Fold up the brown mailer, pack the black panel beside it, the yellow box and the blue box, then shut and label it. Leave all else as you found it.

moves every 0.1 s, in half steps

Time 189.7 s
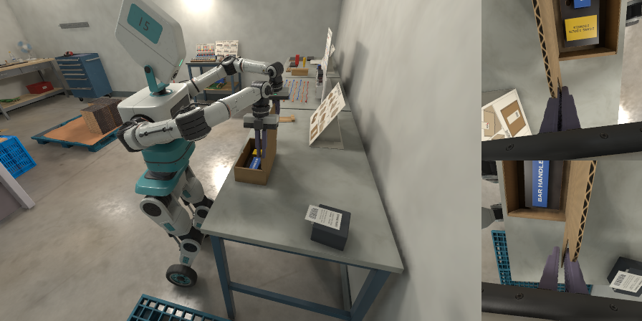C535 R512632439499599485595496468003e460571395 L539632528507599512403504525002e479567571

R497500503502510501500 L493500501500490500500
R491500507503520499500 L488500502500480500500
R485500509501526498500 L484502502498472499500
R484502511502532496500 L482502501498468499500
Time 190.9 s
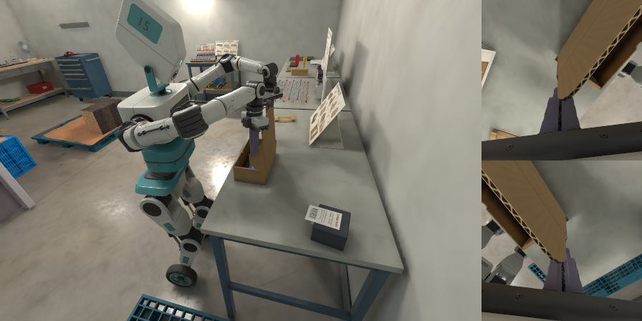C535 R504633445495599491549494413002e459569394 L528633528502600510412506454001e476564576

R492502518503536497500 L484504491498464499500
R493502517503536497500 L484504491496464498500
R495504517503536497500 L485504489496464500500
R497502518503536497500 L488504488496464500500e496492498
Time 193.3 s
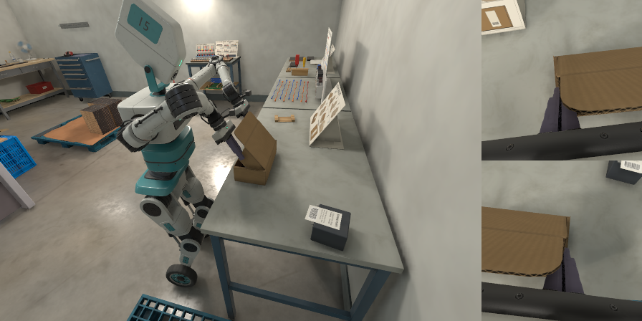C535 R492646459550585486469502405002e455556400 L511646523550585484474498404001e457571604

R500502500
hold
R500502500500500500528
hold
hold
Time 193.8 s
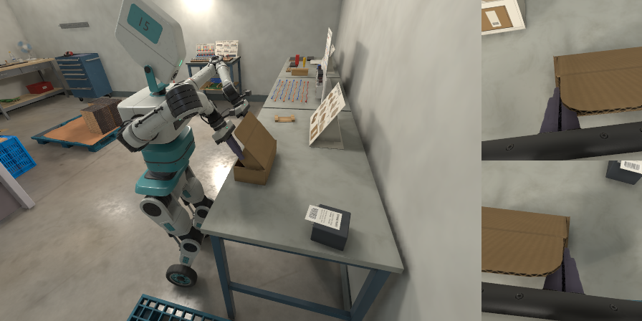C535 R492646458550585485469502405002e455556400 L511646523550585484474498404001e457571604

hold
hold
hold
R498498499
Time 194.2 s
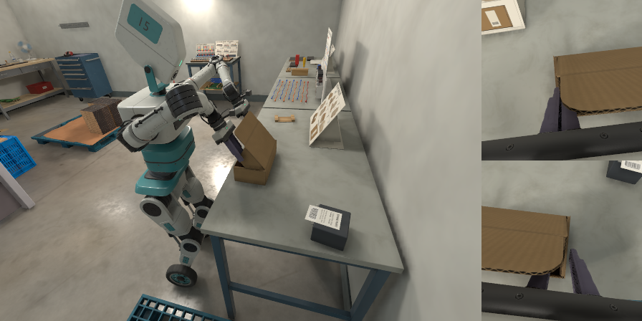C535 R492646459550586486469502405030e455556400 L511646523550585484474498404001e457570604

R490484502
R483468504
R481466503
R483472499
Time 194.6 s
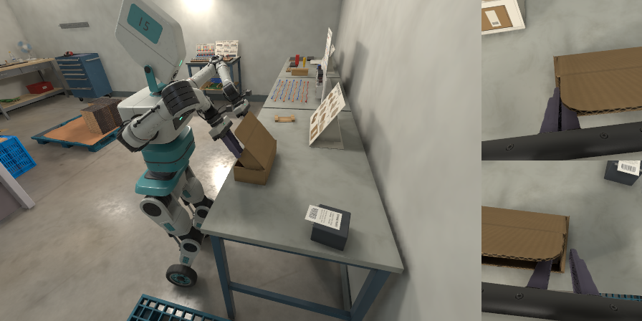C535 R489641459550585486469502405030e453553400 L511646523550585484474498404001e457570604

R486480492
R487484479
R484486462
R481484454504500502500
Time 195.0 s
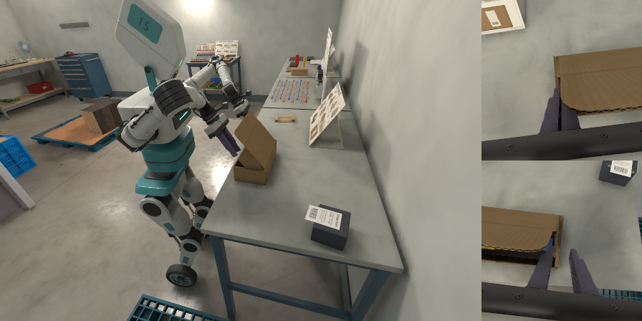C535 R485637454550585486469503405030e449552394 L511646523550585484474498404001e457570604

R485488474525502509500e452520414
R494494498548506514500e444546393
R501496507556506516500
R500494509558506517500
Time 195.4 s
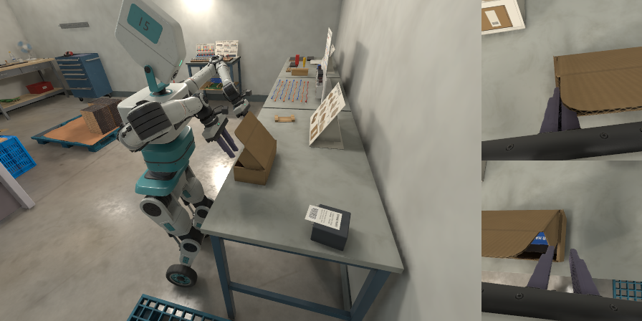C535 R483634452542590511465528411030e437561373 L511646523550585484474498404001e457570604

R500492511560506517500
R500490511561506516500
R502486510559506515500
R502484510558506517500
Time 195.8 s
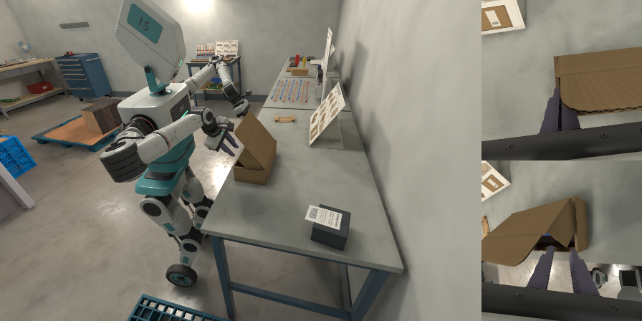C535 R483632454533580550455560433030e422578357 L511646523550585484474498404001e457570604

R503484508558506517500
R502484505559506515500
R502480505559506515500
R502480505559506515500
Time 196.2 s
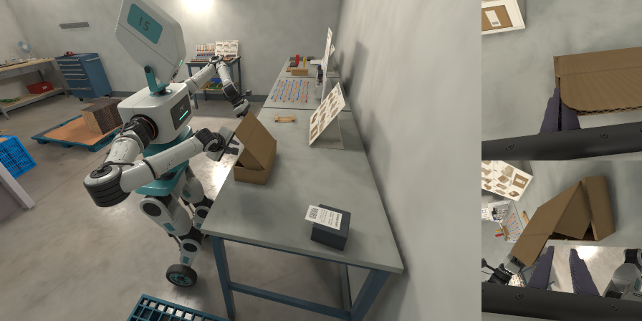C535 R484628456527554579444576467030e410591351 L511646523550585484474498404001e457570604

R504480506559506515500
R505480504561504516500
R505478504561504516500
R506478507555506513500
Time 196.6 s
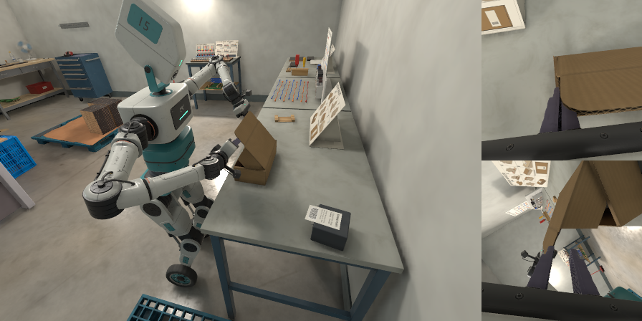C535 R485624456527517595434575505030e406600350 L511646523550585484474498404001e457570604

R510484517537504510500
R513490530520502504500e528514506
R515494541e537512510
R513498545e535510509
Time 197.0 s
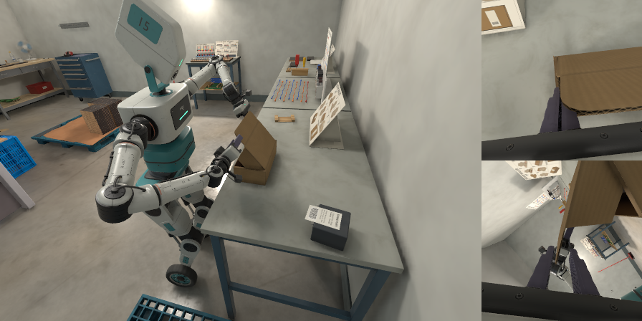C535 R488621463529500596431570521030e411605352 L511646523550585484474498404001e457570604

R508500527e525508509
Re507504503
hold
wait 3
L500500500500500500500
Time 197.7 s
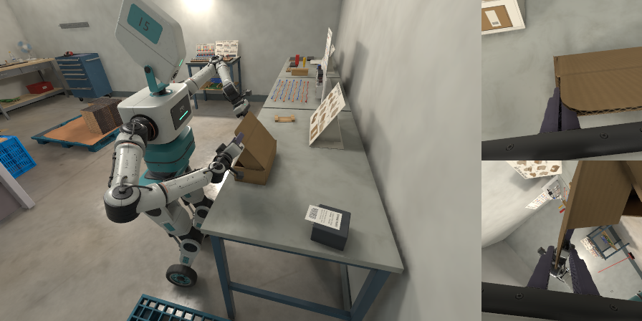C535 R489621466529500596431570520030e414606353 L511646523550585484474498404001e457570604

hold
R499500502
hold
R500500500500500500470 L500500500500500500511
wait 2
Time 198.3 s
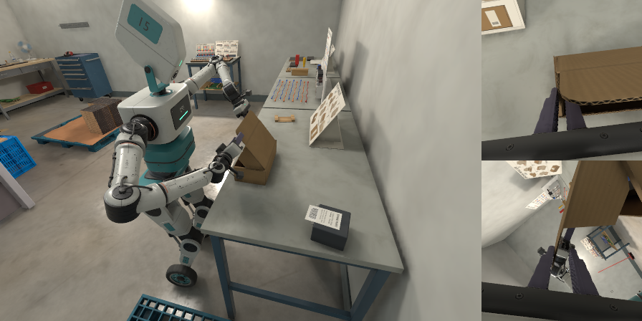C535 R489621466529500596431570521017e414606353 L511646523550585485474498404012e457570604

hold
hold
hold
L497494501
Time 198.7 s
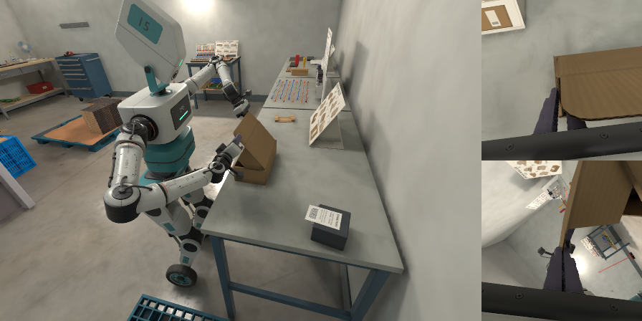C535 R489621466529500596431570521002e414606353 L511646523550585484474498404012e457570604

R497502501498500495500 L488480503
R497504501496500489500 L481470505
R497504501497500488500 L482470507
R497504501496500489500 L486474511501500503500
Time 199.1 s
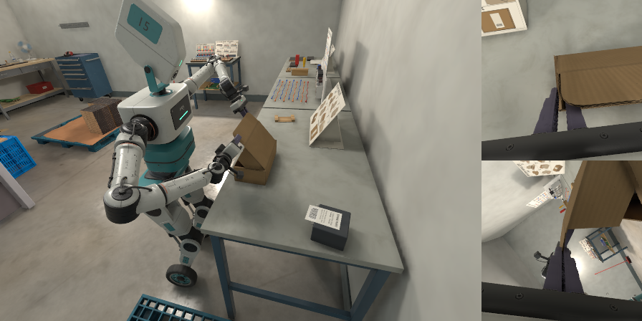C535 R488622466529500596436575519002e414607353 L507639525550585484474498404012e453570606

R497504501496500489500 L496482520
R497504501497500488500 L502486529500500500500
R497504501497500488500 L507486544
R497506501495500482500 L506486546503510499500
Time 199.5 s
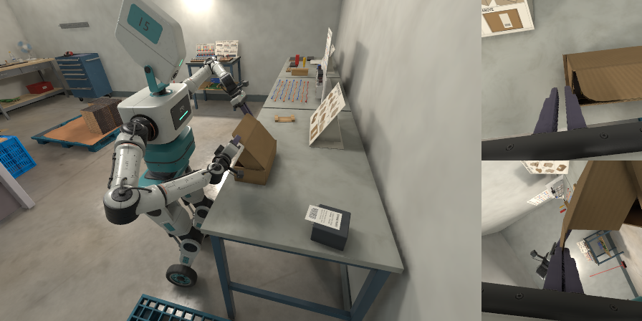C535 R487623467529500596443580517002e413608353 L508636532549586484473498404012e447573611

R495510502491500470500 L502492525509532495500
R495514502488500462500 L498498506513552490500
R495516502486500457500 L494500499514560489500e468528519
R497516501487500455500 L494500499514560489500
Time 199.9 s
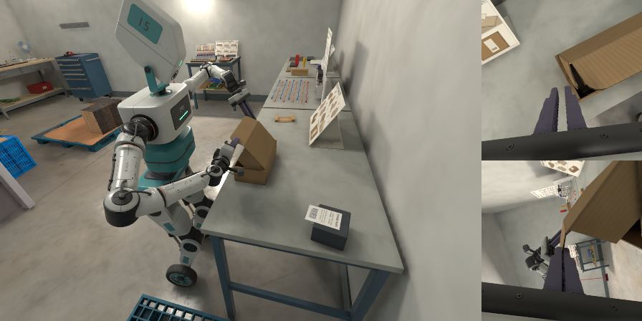C535 R486626467529500596468594510002e412610353 L507635534547584473438509422012e439581617

R497516501486500457500 L494500499516560489500
R500518500486500457500 L494500499516560489500
R500518500486500457500 L494500499514560489500
R500518500488500458500 L491500500514560489500
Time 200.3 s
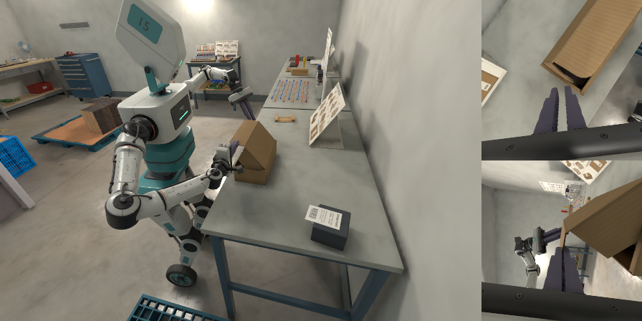C535 R485629467529500596500600500002e411614354 L506635534539584462412523459012e435586619

R502518501488500458500 L490500502516562489500
R503516499487500459500 L489500495507550494500
R504514500488500462500 L483500475484524511500
R505514498488500462500 L476496459469502526500
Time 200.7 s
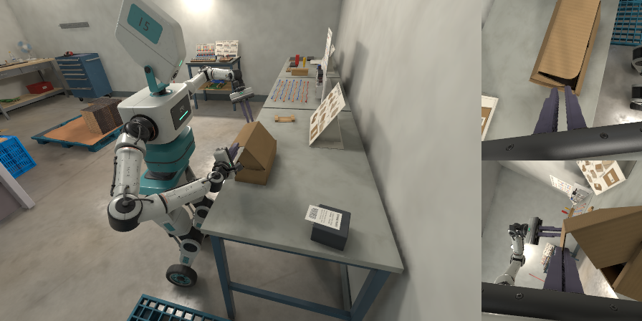C535 R486633467528500596529595491002e410618354 L502635531525583449403520485012e434587620

R505514498489500465500 L475492457464494532500
R507512499489500465500 L476490455462494532500
R507512499489500465500e503508503 L478492456461494529500
R507512499489500465500e503508503 L477492457462494532500
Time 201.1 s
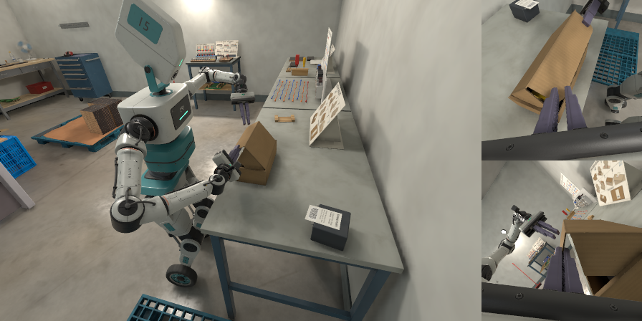C535 R487635466528500596553583484002e411620355 L497633521509569428403490478012e435589620

R507512499489502465500e500512504 L477490457462494532500
R507510499491500470500 L478492449467496525500
R504504500496500483500 L482500436484498513500
L485506430
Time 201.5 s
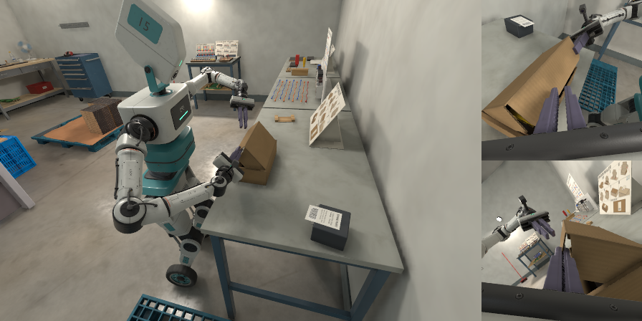C535 R488637466528500596566572480002e411622356 L493632508502556417406472479012e438589619

L486506442500500500500
L492506459
L498508471
L504510480
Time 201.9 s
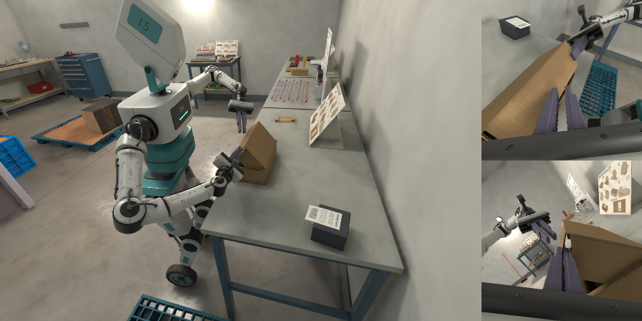C535 R488637466528500596566572480002e411622356 L491634499501556417406472479012e445586615

L509514489
L511514496e512494492
L505510498
hold
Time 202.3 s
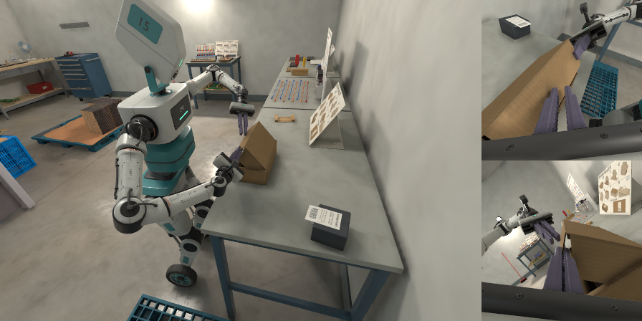C535 R488637466528500596566572480002e411622356 L493636498502555417406472479012e448585614

hold
R500498500500500500511
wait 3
R500500500
hold
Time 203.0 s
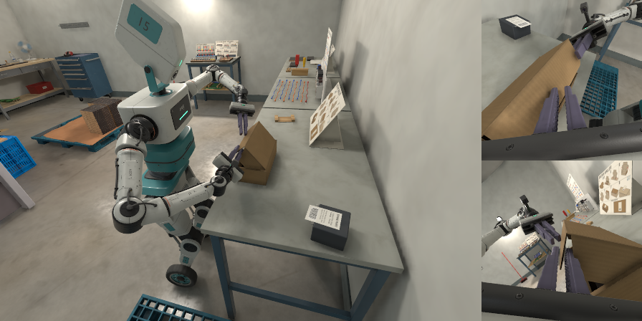C535 R488637466528500596566572480013e411622356 L493636498502555417406472479012e448585614

R498502490
R491502466
R489500450
R495498456497502501500
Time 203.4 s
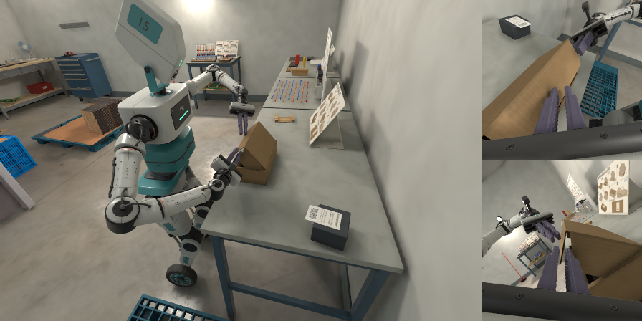C535 R486637460529500596566572480013e407620354 L493636498502555417406472480012e448585614

R508498471494502504500
R524498484484500511500 L502502501
R539498491472502519500
R553496493465504526500
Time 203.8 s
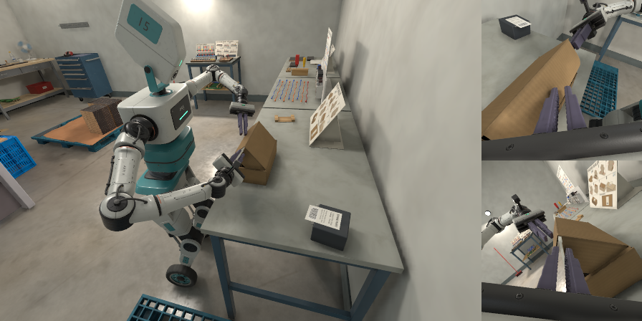C535 R491636455529514595560574470013e409613353 L493636498502555417406472480012e448585614

R563494490459506528500
R573494488455508533500
R577494494453508534500
R574500515459508528500
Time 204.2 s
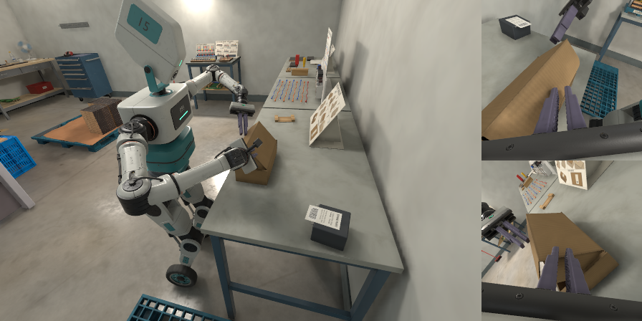C535 R506635454525551583541572444013e427601357 L493636498502555417406472480012e448585614

R566508539469508521500
R551518568482504512500e585466561
R540526589
R533528590
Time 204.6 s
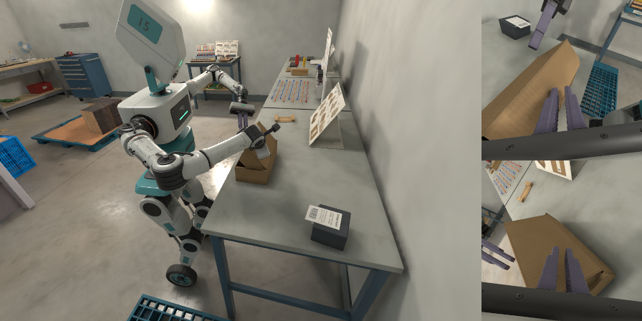C535 R519639467521565573532566432013e446594370 L493636498502555417406472480012e448585614

R528524582
R522518564
R514514548
R505512533
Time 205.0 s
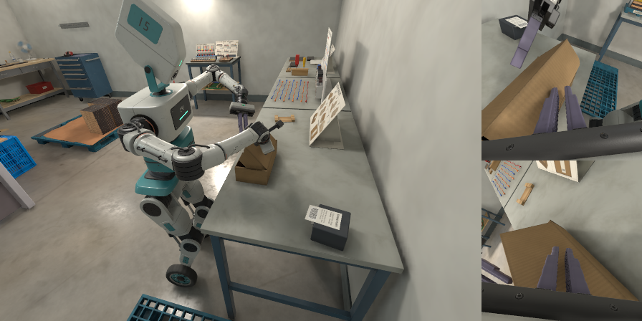C535 R524643482522565573532566432013e455595380 L493636498502555417406472480012e448585614

R500512524
R491514516
R485516509 L502504501
R488510503 L504514500
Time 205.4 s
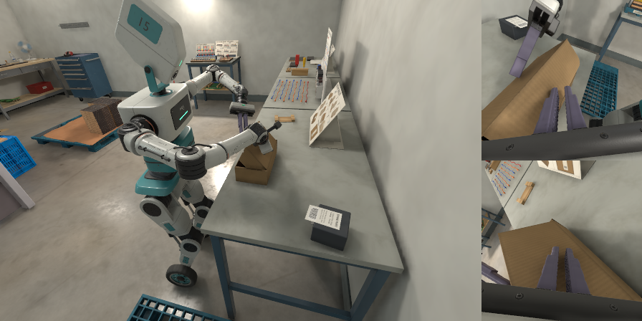C535 R522646486522565573532566432013e456596381 L493636498502555417406472480012e448585614

R491506500 L506524501
R490508502 L507528499
R491508505 L504528500
R489508504 L502528501
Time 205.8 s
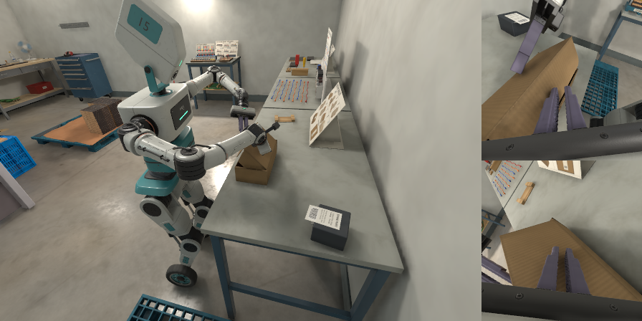C535 R521646486523564573532566432013e456596381 L493641498501555417406472480012e449586613

R488510503 L502528501
R488512502 L502528501
R488514503 L502528501
R485514504 L499526502
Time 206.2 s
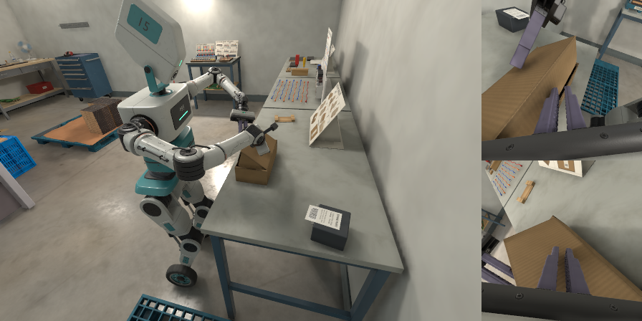C535 R519647486523564573532566432013e455596380 L492647498501555417406472480012e450588613

R485516504 L497524503
R486518503 L492522503
R488520503 L489518504
L495510502
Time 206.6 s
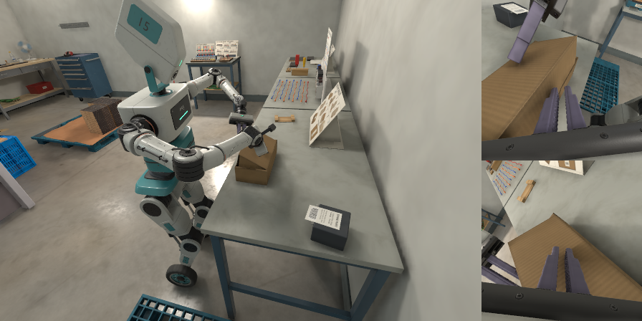C535 R518648487524564573532566432012e455596380 L490651499502555417406472480012e449590614

hold
hold
hold
hold
R496494498
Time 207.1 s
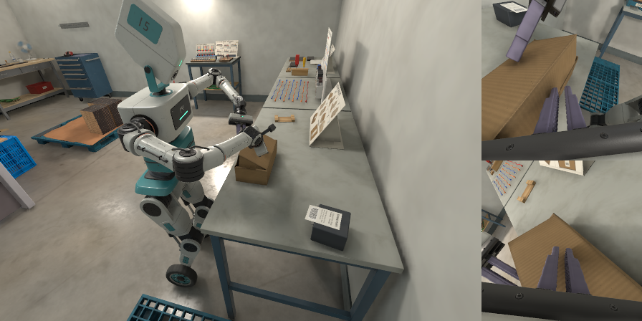C535 R518648487524563574533566432012e455597380 L490652499502555417406472480012e449590614

R499476497
R493470501499498502500
R478472506 L502500501
R460472511
